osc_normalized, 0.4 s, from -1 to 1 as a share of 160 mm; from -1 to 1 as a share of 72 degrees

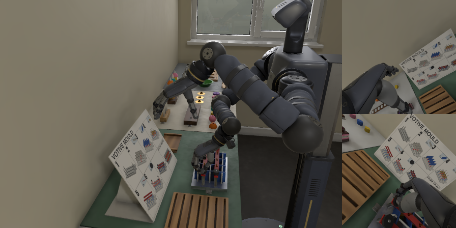R 372 209 91, 1 1 -100, 99 17 1, 0, tips 29 53 117, 24 58 124, 8 61 125, -10 43 56, -22 41 51. L 452 402 424, 0 0 -100, -100 0 0, 96, tips 15 12 123, 21 -106 124, 4 -106 125, -13 -107 122, -28 -104 102. Base. Camera 318 1250 813, 16 -90 -41, -98 -17 -1

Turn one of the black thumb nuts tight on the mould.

[-0.002, 0.001, 0.095, 0.000, 0.000, 0.000, 0.53, -0.029, -0.232, 0.078, 0.017, 0.135, 0.041, 0.006, 0.134, 0.049, 0.003, -0.010, 0.035, 0.001, -0.007, 0.040, -0.001, -0.003, 0.002, 0.000, 0.000, 0.000, -1.00, 0.000, 0.000, 0.000, 0.000, 0.000, 0.000, 0.000, 0.000, 0.000, 0.000, 0.000, 0.000, 0.000, 0.000, 0.000, -0.002, 0.000, -0.001]
